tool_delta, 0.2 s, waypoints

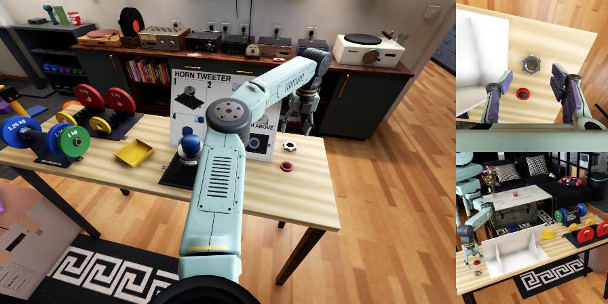R 255 455 595, 0 100 0, 100 0 -5, 72. Base. Camera 1350, 0 70 72, 100 0 0

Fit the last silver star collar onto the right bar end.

R497500520 B500500500
